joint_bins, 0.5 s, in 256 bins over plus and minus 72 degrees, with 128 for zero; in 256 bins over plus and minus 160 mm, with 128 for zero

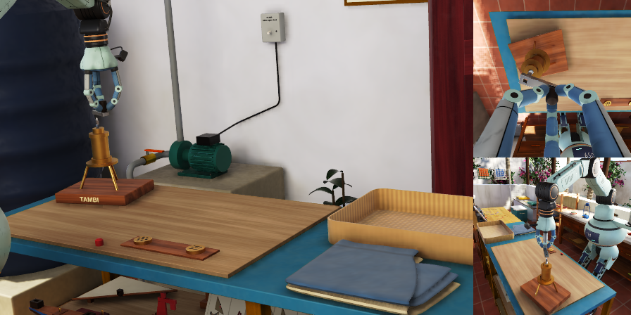R joints -18 48 57 -3 67 140, 605 198 946, -1 -1 -100, -51 -86 1, 13, tips 0 -14 146, 12 7 146, -13 7 146. Torso joints 274. Base. Camera -817 -1232 1244, 79 57 -23, 57 -82 -8

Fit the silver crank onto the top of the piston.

128 130 129 128 125 126 21 128 128 128 129 127 128 128 128 127 128 128 128 128
